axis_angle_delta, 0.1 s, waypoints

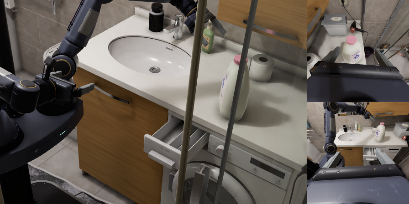R 392 -67 416, -13 94 -32, 99 14 -1, 110. L 515 591 335, 86 -7 -51, -10 -99 -3, 110. Camera 1236 -885 1219, -45 66 -60, 81 59 5

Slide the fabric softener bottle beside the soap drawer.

right position: -0.1 -0.1 0.0; rotation: 0.24 -0.64 0.73 0.1
left position: 2.6 1.1 -1.2; rotation: -0.58 0.48 0.66 1.3
